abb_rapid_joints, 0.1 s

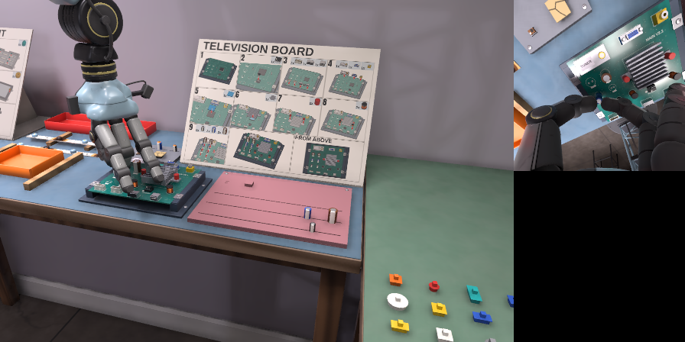R joints -19 42 -26 117 34 29 96, 633 -35 40, -2 -3 -100, -62 -79 3, 5, tips 0 -16 158, 30 118 163, 0 13 160, -30 118 162. Torso joints 527. Camera -27 -426 379, 89 14 -43, 16 -99 2
MoveAbsJ [-18.7,42.3,-26.5,116.6,33.8,29.5,96.2], vmax, fine, tool0;
g_MoveTo 5.1;
Set_thumb [0.0,-15.7,158.1];
Set_index [30.3,118.1,162.8];
Set_middle [0.0,12.7,159.8];
Set_ring [-30.3,118.3,161.7];
Set_torso [526.5];

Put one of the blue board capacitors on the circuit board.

MoveAbsJ [-18.6,42.4,-26.3,116.6,33.9,29.3,96.1], vmax, fine, tool0;
g_MoveTo 2.3;
Set_thumb [0.0,-14.3,157.1];
Set_index [30.3,120.1,161.1];
Set_middle [0.0,11.1,159.1];
Set_ring [-30.3,118.0,161.9];
